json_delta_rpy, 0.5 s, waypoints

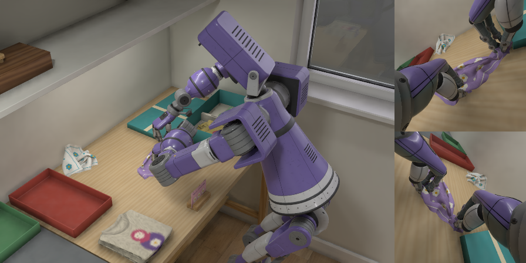R 573 -112 42, 2 2 -100, 62 79 3, 0, tips 15 37 124, 21 49 125, 7 48 126, -12 47 122. L 500 2 16, 4 1 -100, -93 -36 -4, 3, tips 15 -35 124, 21 -51 126, 4 -54 125, -13 -49 121. Base. Camera -444 1368 1281, 41 -73 -55, -87 -49 0

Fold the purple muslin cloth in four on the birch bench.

{"right": {"position": {"x": 0.1, "y": 0.0, "z": 0.0}, "thumb": {"thumb_x": 4.2, "thumb_y": 33.2, "thumb_z": -16.6}, "index": {"index_x": -2.2, "index_y": -19.0, "index_z": -9.4}, "middle": {"middle_x": -2.3, "middle_y": -10.6, "middle_z": -6.3}, "ring": {"ring_x": 0.0, "ring_y": 0.2, "ring_z": 0.0}}, "left": {"position": {"x": 1.5, "y": 1.8, "z": -1.3}, "rotation": {"roll": 0.0, "pitch": 0.1, "yaw": 0.0}, "grip": 0.00, "thumb": {"thumb_x": 0.3, "thumb_y": -10.1, "thumb_z": -1.2}, "index": {"index_x": -0.4, "index_y": 5.8, "index_z": -1.6}, "middle": {"middle_x": 0.0, "middle_y": 6.8, "middle_z": 0.4}, "ring": {"ring_x": 0.1, "ring_y": 1.3, "ring_z": -0.2}}, "base": {"forward": -0.1, "left": 0.0, "turn_left": 0.0}}
